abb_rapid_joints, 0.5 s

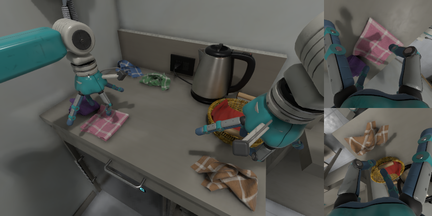R joints 66 38 -89 114 49 -73 94, 384 -107 273, 26 6 -96, 96 6 26, 19, tips 0 -16 123, 96 0 108, 0 16 123, -95 0 110. L joints 31 30 -29 79 41 -93 95, 477 293 208, 1 0 -100, -39 -92 0, 67, tips 0 40 123, 97 0 108, 0 -40 123, -96 0 108. Torso joints 560. Base. Head 13 41. Camera 158 18 532, 73 16 -66, 22 -98 0
T_ROB_R: MoveAbsJ [66.3,38.1,-89.5,114.1,49.5,-72.5,93.5], vmax, fine, tool0;
T_ROB_R: g_MoveTo 18.5;
T_ROB_R: Set_thumb [0.0,-15.7,122.9];
T_ROB_R: Set_index [96.2,0.0,108.4];
T_ROB_R: Set_middle [0.0,16.2,122.8];
T_ROB_R: Set_ring [-95.0,0.0,109.7];
T_ROB_L: MoveAbsJ [31.1,30.4,-29.3,79.2,41.0,-92.7,94.7], vmax, fine, tool0;
T_ROB_L: g_MoveTo 66.6;
T_ROB_L: Set_thumb [0.0,40.0,123.2];
T_ROB_L: Set_index [96.7,0.0,108.2];
T_ROB_L: Set_middle [0.0,-40.0,123.3];
T_ROB_L: Set_ring [-96.1,0.0,108.5];
Set_torso [559.9];
Set_base [0.0,0.0,0.0];
Set_head [12.5,41.3];

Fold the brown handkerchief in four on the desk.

T_ROB_R: g_MoveTo 18.3;
T_ROB_R: Set_thumb [0.0,-15.9,123.3];
T_ROB_R: Set_index [96.1,0.0,108.5];
T_ROB_R: Set_middle [0.0,16.1,122.8];
T_ROB_R: Set_ring [-96.7,0.0,108.7];
T_ROB_L: MoveAbsJ [33.0,30.9,-30.4,83.4,43.1,-96.9,90.8], vmax, fine, tool0;
T_ROB_L: g_MoveTo 67.0;
T_ROB_L: Set_thumb [0.0,39.5,122.5];
T_ROB_L: Set_index [96.7,0.0,108.3];
T_ROB_L: Set_middle [0.0,-40.1,123.2];
T_ROB_L: Set_ring [-96.0,0.0,108.8];
Set_base [-0.1,0.0,0.0];
Set_head [12.6,41.4];
